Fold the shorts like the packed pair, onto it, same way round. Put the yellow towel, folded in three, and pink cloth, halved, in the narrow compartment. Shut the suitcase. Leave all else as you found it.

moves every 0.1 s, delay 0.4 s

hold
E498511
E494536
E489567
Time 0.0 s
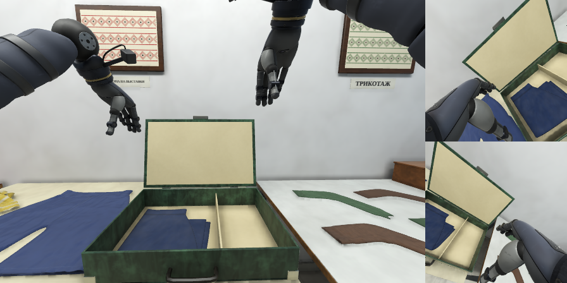C508 R532484341500600500506500600096t515488623i521606624m504606625r487607622l472604602e557495270 L432505357500600500494500400096t515512623i521394624m504394625r487393622l472396602e404510280 E505508

E485589
E485591
E488570
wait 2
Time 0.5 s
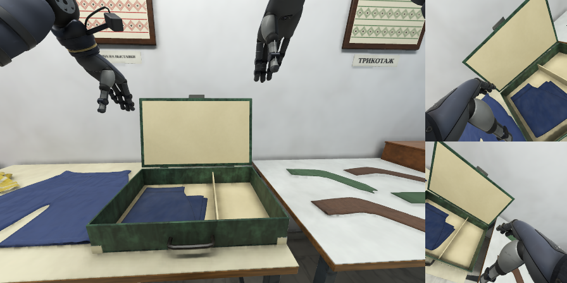C518 R529480341500600500504500600096t515488623i521606624m504606625r487607622l472604602e556491272 L429501355500600500497500400096t515512623i521394624m504394625r487393622l472396602e403506278 E503518

hold
hold
hold
hold
hold
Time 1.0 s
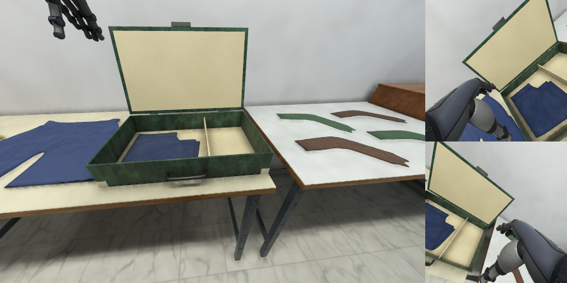C535 R523474344500600500499500600096t515488623i521606624m504606625r487607622l472604602e554485276 L423494353500600500501500400096t515512623i521394624m504394625r487393622l472396602e401500275 E500535

E508500
E531500
E565500
E597500
E618500
E623500
E611500
E582500
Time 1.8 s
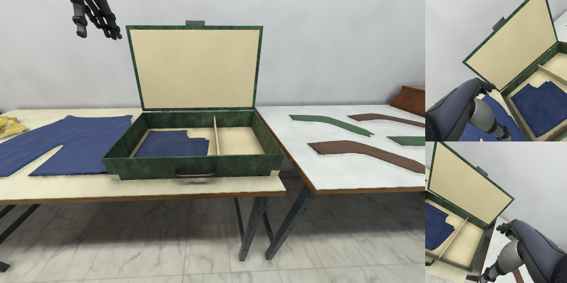C535 R536474341500600500510500599096t515488623i521606624m504606625r487607622l472604602e558485270 L437494361500600500490500401096t515512623i521394624m504394625r487393622l472396602e406500286 E506535

E547500
hold
hold
hold
hold
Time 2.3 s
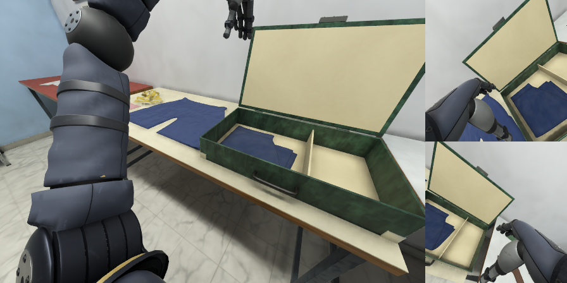C535 R593474302500600500564500576096t515488623i521606624m504606625r487607622l472604602e571485230 L523494374500600500436500424096t515512623i521394624m504394625r487393622l472396602e455500329 E541535

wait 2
E496500
E481500
E455500
E424500
E395500
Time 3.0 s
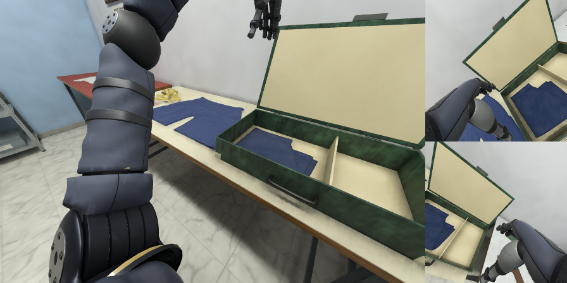C535 R598474295500600500570500572096t515488623i521606624m504606625r487607622l472604602e571485225 L533494372500600500430500428096t515512623i521394624m504394625r487393622l472396602e462500332 E545535

E370500
E352500
E342500
E340500
E348500
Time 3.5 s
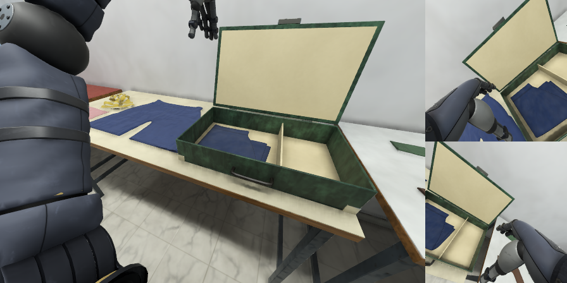C535 R570474324500600500541500591096t515488623i521606624m504606625r487607622l472604602e568485249 L483494375500600500459500409096t515512623i521394624m504394625r487393622l472396602e430500313 E525535

E363500
E386500
E414500
E447500
hold
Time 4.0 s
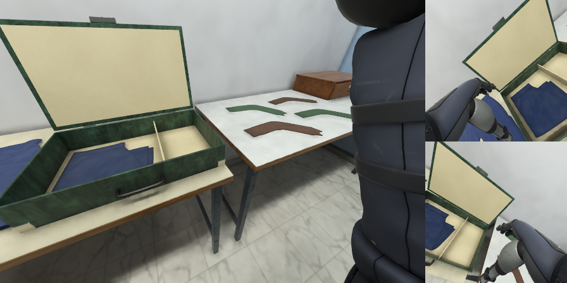C535 R476474344500600500460500592096t515488623i521606624m504606625r487607622l472604602e531485293 L380494313500600500540500409096t515512623i521394624m504394625r487393622l472396602e391500232 E477535

hold
hold
hold
hold
hold
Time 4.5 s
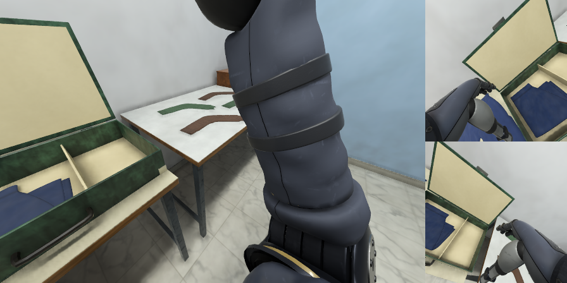C535 R436474327500600500429500570096t515488623i521606624m504606625r487607622l472604602e505485299 L358494262500600500571500430096t515512623i521394624m504394625r487393622l472396602e397500191 E455535

E501500
E512499
E535498
E566496
E598493
E625491
E643490
E651490
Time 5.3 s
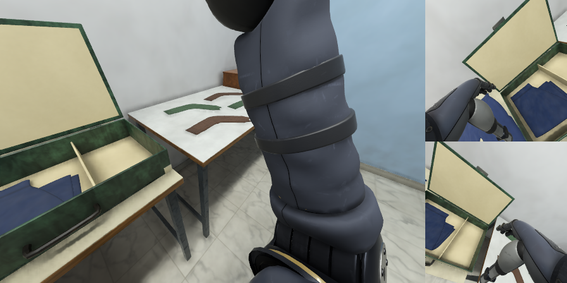C535 R443474331500600500434500575096t515488623i521606624m504606625r487607622l472604602e511485299 L361494273500600500566500425096t515512623i521394624m504394625r487393622l472396602e395500199 E460535

E649490
E636491
E613493
E582495
hold
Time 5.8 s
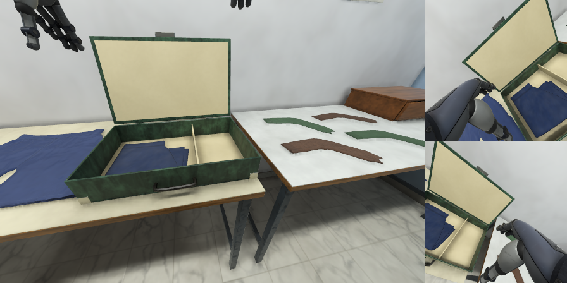C532 R514475345500600500491500600096t515488623i521606624m504606625r487607622l472604602e550486280 L413495346500600500509500400096t515512623i521394624m504394625r487393622l472396602e397501266 E495532

hold
hold
hold
hold
hold
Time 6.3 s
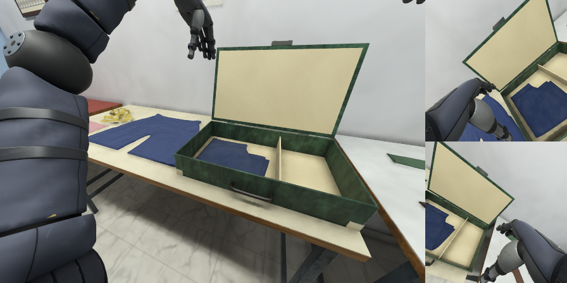C530 R576476318500600500547500588096t515488623i521606624m504606625r487607622l472604602e570487244 L493496375500600500453500412096t515512623i521394624m504394625r487393622l472396602e435502317 E529530

hold
E499503
E492521
E479551
E465583
E455604
E454606
E462588
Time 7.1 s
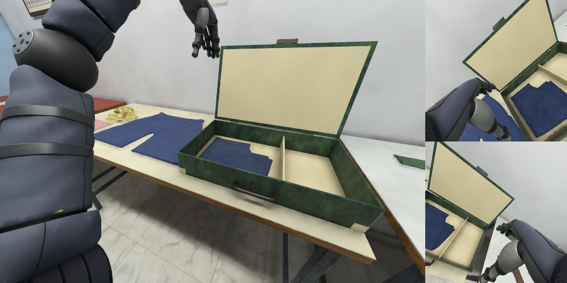C531 R577476317500600500548500588096t515488623i521606624m504606625r487607622l472604602e570486243 L494496375500600500452500412096t515512623i521394624m504394625r487393622l472396602e436501318 E530531

E476556
hold
hold
hold
hold
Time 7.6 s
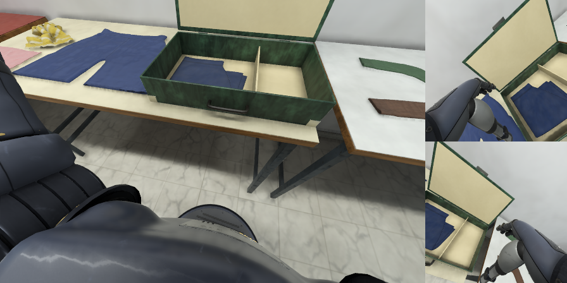C557 R559467335500600500531500595096t515488623i521606624m504606625r487607622l472604602e566478261 L467487377500600500469500405096t515512623i521394624m504394625r487393622l472396602e421493309 E518557

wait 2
L500499500
R500496500e500496500 L500496500e500496500
R500489500e500489500 L500489500e500489500
R500481499e499482500 L500482499e500482500
R500476499e492481504 L500476499e502478500
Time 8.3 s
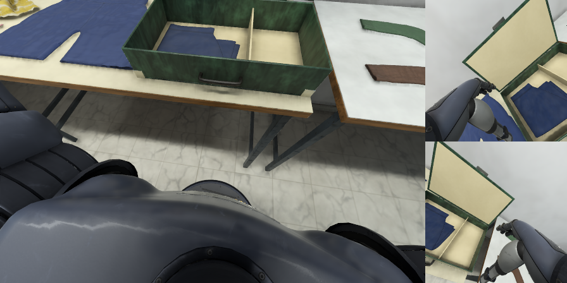C565 R553465341500600500526500597096t515488623i521606624m504606625r487607622l472604602e564475267 L459485377500600500474500403096t515512623i521394624m504394625r487393622l472396602e416490307 E515565

R500473500e482483508 L501473499e505476500
R500477501e490481505 L501477500e503478500
R500479500e497480501 L500479501e500479500
R501480499e501480499 L500480500e499480500
R500479499e499480500 L500480499e500480500
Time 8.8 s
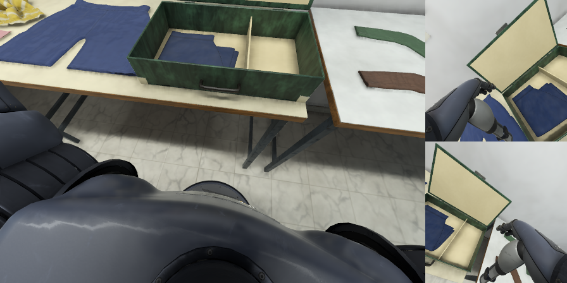C565 R553463341500600500526500597096t515488623i521606624m504606625r487607622l472604602e562477268 L458484377500600500474500403096t515512623i521394624m504394625r487393622l472396602e417491307 E515565

R500480500e502479499 L500481500e498481500
R500481501e504479499 L500481500e499480500
R500482500e508478497 L500482500e498481500
R500486500e517477492 L500486500e494484500
Re514486494
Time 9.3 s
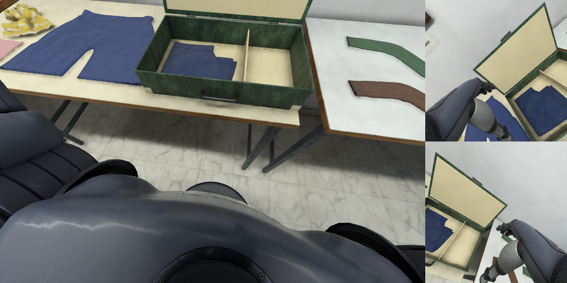C565 R553463341500600500526500597096t515488623i521606624m504606625r487607622l472604602e559477269 L459483377500600500474500403096t515512623i521394624m504394625r487393622l472396602e418491307 E515565

hold
hold
hold
hold
hold
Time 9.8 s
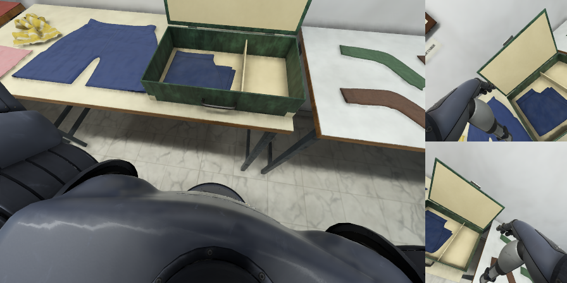C565 R553465341500600500526500597096t515488623i521606624m504606625r487607622l472604602e564475267 L459485377500600500474500403096t515512623i521394624m504394625r487393622l472396602e416491307 E515565

B500500503
B501500508
B502500515
B503500522
L498500500 B504500529
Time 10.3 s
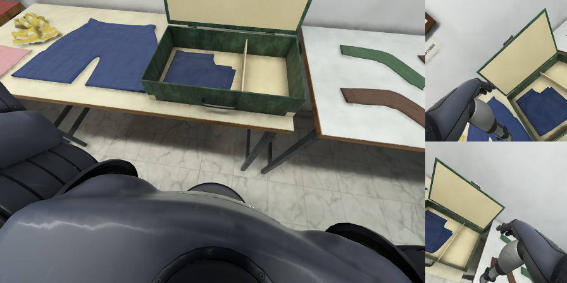C565 R553465341500600500526500597096t515488623i521606624m504606625r487607622l472604602e564475267 L459485377500600500474500403096t515512623i521394624m504394625r487393622l472396602e416491307 E515565

B504500535
R499499500 B505500540
B506500545
R499500500 B507500550
L499500500 B507500556
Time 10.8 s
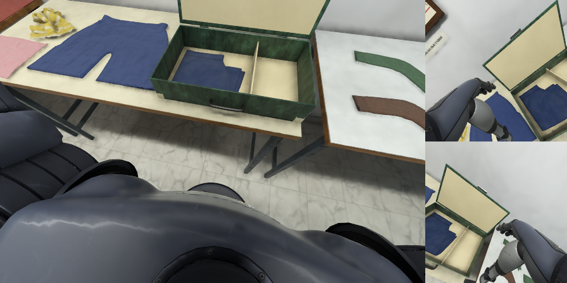C565 R553465341500600500526500597096t515488623i521606624m504606625r487607622l472604602e565475266 L458485377500600500474500403096t515512623i521394624m504394625r487393622l472396602e417491308 E515565

B508500561
B508501565
B509501569
R499500500 B509501572
B510501575
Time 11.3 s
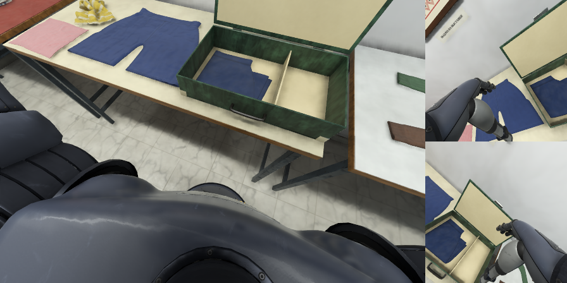C565 R553465341500600500526500597096t515488623i521606624m504606625r487607622l472604602e564475265 L458485377500600500474500403096t515512623i521394624m504394625r487393622l472396602e418491308 E515565

B510501578
B511501580
L499499499 B511501582
B511501583
B511501584
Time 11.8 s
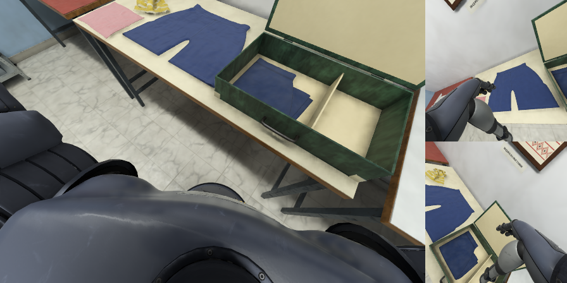C565 R553465341500600500526500597096t515488623i521606624m504606625r487607622l472604602e565475265 L458485377500600500474500403096t515512623i521394624m504394625r487393622l472396602e418491309 E515565

R499499499 B511501584
B510501583
B510501582
B511501581
B511501580
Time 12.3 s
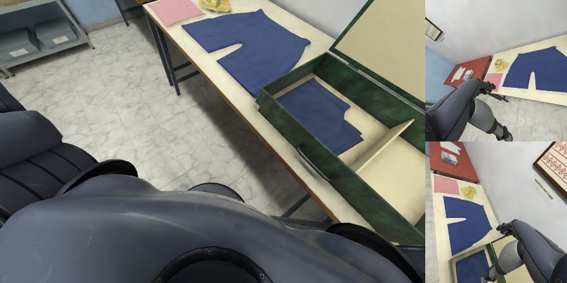C565 R552465341500600500526500597096t515488623i521606624m504606625r487607622l472604602e565475264 L458485377500600500474500403096t515512623i521394624m504394625r487393622l472396602e418491309 E515565

B510501577
L500500500 B509501574
B509501571
B509501568
B508501564
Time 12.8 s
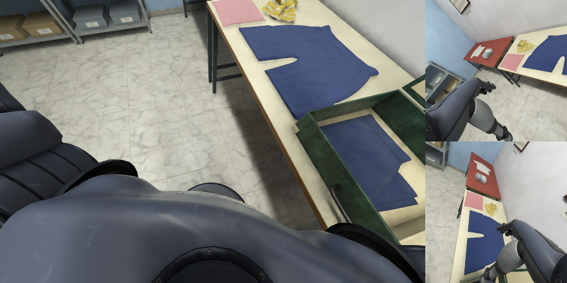C565 R552465341500600500526500597096t515488623i521606624m504606625r487607622l472604602e564476265 L458485377500600500474500403096t515512623i521394624m504394625r487393622l472396602e418491309 E515565

R501500500 L501500500 B507501559
B507501554
B507501549
R501500499 B506501544
L501500500 B504501538
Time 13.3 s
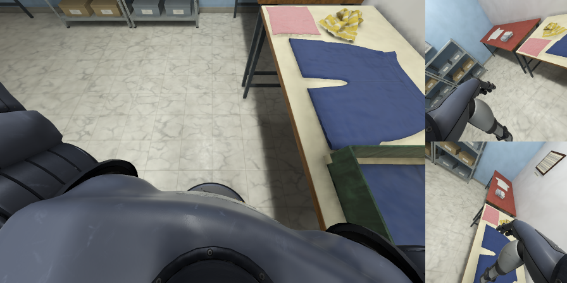C565 R552465341500600500526500597096t515488623i521606624m504606625r487607622l472604602e564476265 L458485377500600500474500403096t515512623i521394624m504394625r487393622l472396602e418491308 E515565

B504501532
R501499498 L501499499 B503501526
B502501520
L502500500 B501501514
B501501508
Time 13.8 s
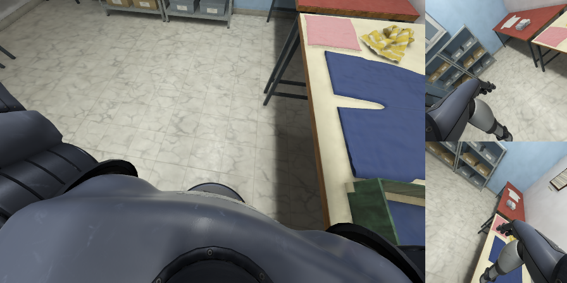C565 R553465341500600500526500597096t515488623i521606624m504606625r487607622l472604602e564475266 L458485377500600500474500403096t515512623i521394624m504394625r487393622l472396602e417491307 E515565

B502501502
R501500500 B506501500
B512501499
B519501498
B526500496
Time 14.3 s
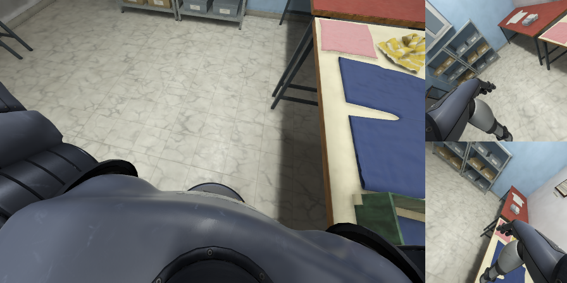C565 R553465341500600500526500597096t515488623i521606624m504606625r487607622l472604602e564475267 L458485377500600500474500403096t515512623i521394624m504394625r487393622l472396602e416491307 E515565

B533500493
B538500493
B543500494
B548500494
B554499494
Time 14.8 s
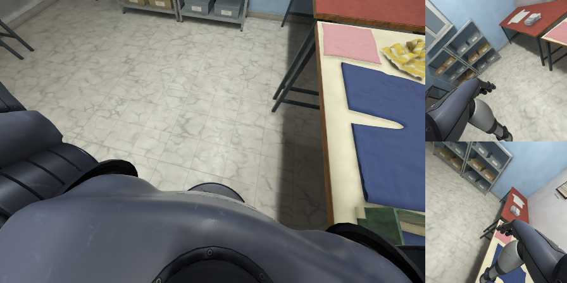C565 R553464341500600500526500597096t515488623i521606624m504606625r487607622l472604602e564475268 L458485377500600500474500403096t515512623i521394624m504394625r487393622l472396602e417491307 E515565

B558499494
B561499496
B564499497
L500500500 B568499497
R500500500 B570499498
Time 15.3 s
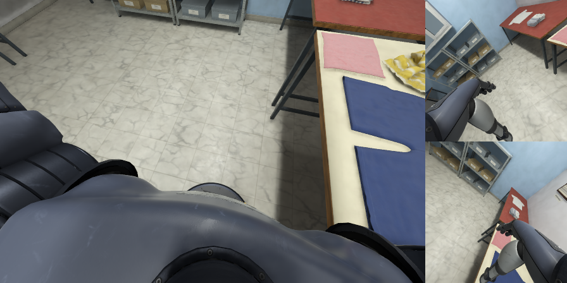C565 R553464341500600500526500597096t515488623i521606624m504606625r487607622l472604602e563475265 L458485377500600500474500403096t515512623i521394624m504394625r487393622l472396602e416491304 E515565

B571499499
B572499499
B572499500
B572499501
B571499501
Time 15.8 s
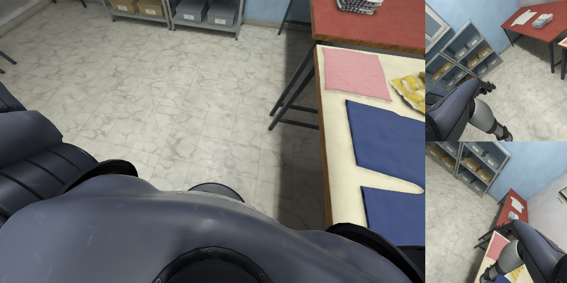C565 R553465341500600500526500597096t515488623i521606624m504606625r487607622l472604602e563475263 L459485377500600500474500403096t515512623i521394624m504394625r487393622l472396602e415491303 E515565

B569499502
B567500502
B564500502
B561500500
B557500500
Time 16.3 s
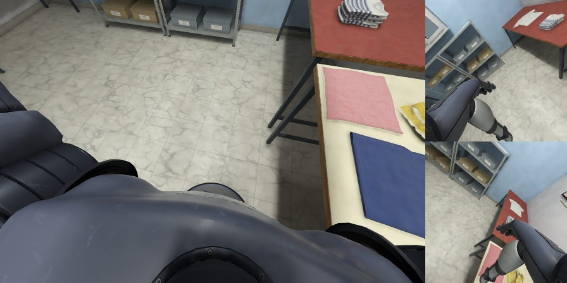C565 R553465341500600500526500597096t515488623i521606624m504606625r487607622l472604602e563475263 L459485377500600500474500403096t515512623i521394624m504394625r487393622l472396602e415491303 E515565

B553500500
B548500500
B542500500
B537500500
B531500500
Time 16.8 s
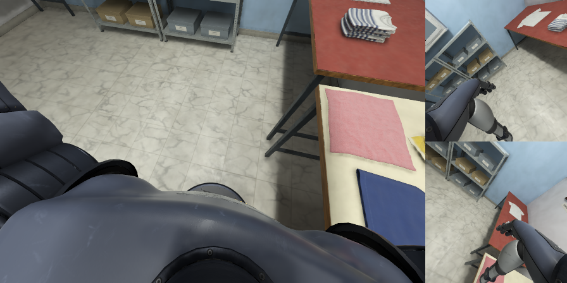C565 R553465341500600500526500597096t515488623i521606624m504606625r487607622l472604602e564475267 L459485377500600500474500403096t515512623i521394624m504394625r487393622l472396602e416490307 E515565

B525500500
B518500500
B512500500
hold
B501500498
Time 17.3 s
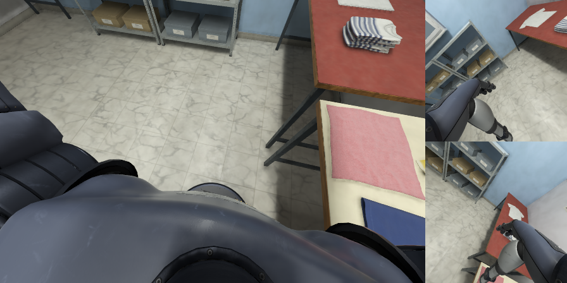C565 R553465341500600500526500597096t515488623i521606624m504606625r487607622l472604602e564475265 L459485377500600500474500403096t515512623i521394624m504394625r487393622l472396602e416490305 E515565

B500500493
B501500486
B502500480
B503500474
R502500500 L502500501 B503500468
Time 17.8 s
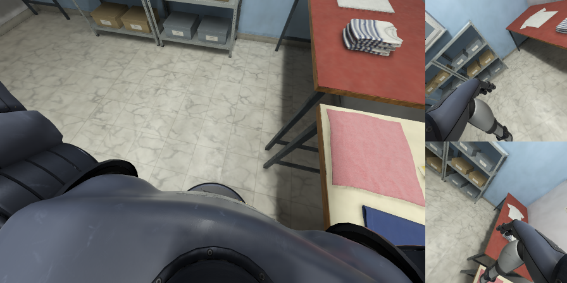C565 R553465341500600500526500597096t515488623i521606624m504606625r487607622l472604602e564475267 L459485377500600500474500403096t515512623i521394624m504394625r487393622l472396602e416491307 E515565

B504499463
B504499458
B505499453
R501500500 L501500500 B505499448
B505499443
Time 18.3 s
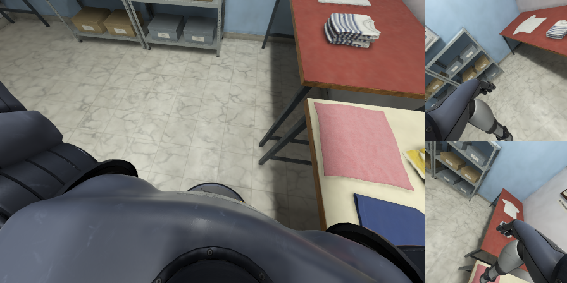C565 R553465341500600500526500597096t515488623i521606624m504606625r487607622l472604602e563475268 L459485377500600500474500403096t515512623i521394624m504394625r487393622l472396602e415490306 E515565

B506499439
B506499435
B507499432
L501500500 B507499428
R501500499 B507499425
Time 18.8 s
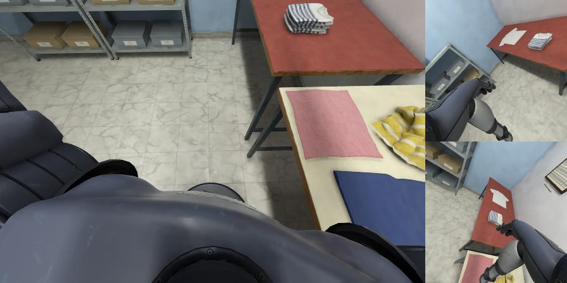C565 R553465341500600500526500597096t515488623i521606624m504606625r487607622l472604602e564475267 L459485377500600500474500403096t515512623i521394624m504394625r487393622l472396602e417490307 E515565

B507499423
B508499421
L501499499 B508499419
B508499417
B507499416
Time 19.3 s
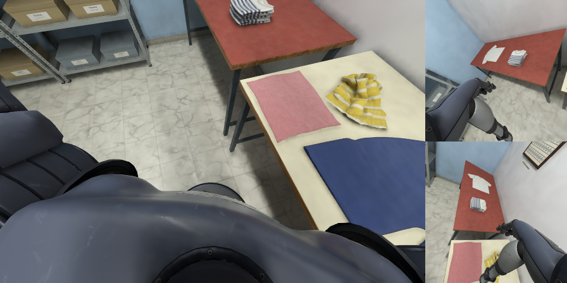C565 R553465341500600500526500597096t515488623i521606624m504606625r487607622l472604602e565475267 L459485377500600500474500403096t515512623i521394624m504394625r487393622l472396602e417490307 E515565

B507499416
B508499416
B508499416
B508499417
B508499419
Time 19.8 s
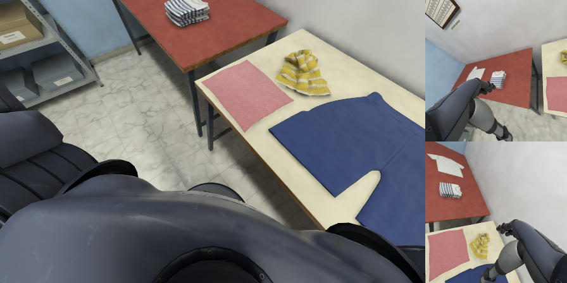C565 R553465341500600500526500597096t515488623i521606624m504606625r487607622l472604602e565475266 L459485377500600500474500403096t515512623i521394624m504394625r487393622l472396602e417490307 E515565

B507499420
B507499422
B507499425
B507499428
B506499431
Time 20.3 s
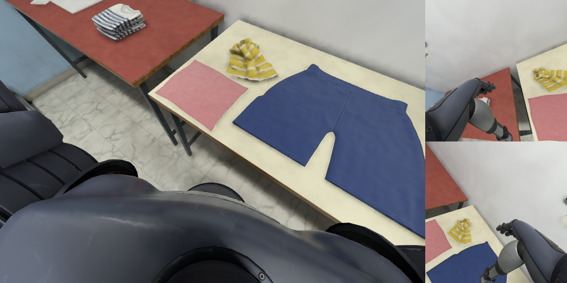C565 R553465341500600500526500597096t515488623i521606624m504606625r487607622l472604602e565475267 L459485377500600500474500403096t515512623i521394624m504394625r487393622l472396602e417490307 E515565

B506499435
B505499439
B505499443
R499500500 L499500499 B505499447
B504499452
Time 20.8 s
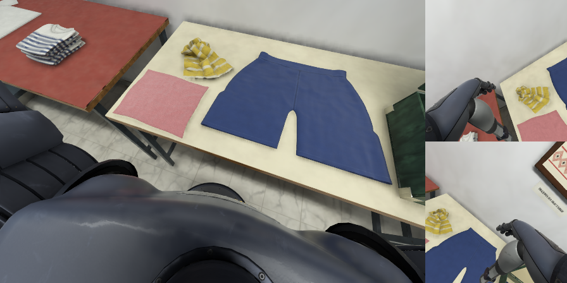C565 R553465341500600500526500597096t515488623i521606624m504606625r487607622l472604602e565475266 L459485377500600500474500403096t515512623i521394624m504394625r487393622l472396602e417490307 E515565

L499500500 B504499458
B503499463
L499499499 B503499469
B502499474
B502499480
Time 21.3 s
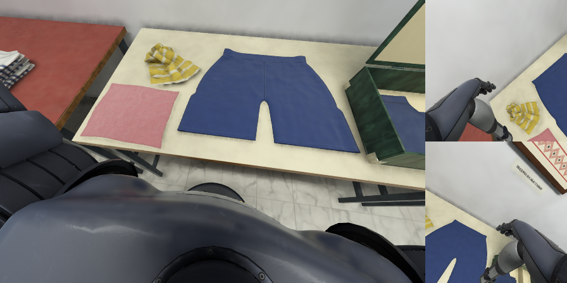C565 R553465341500600500526500597096t515488623i521606624m504606625r487607622l472604602e564475268 L459485377500600500474500403096t515512623i521394624m504394625r487393622l472396602e415490306 E515565

R499500500 L499500500 B501499486
R498500500 L498500499 B500499491
hold
hold
L500500500
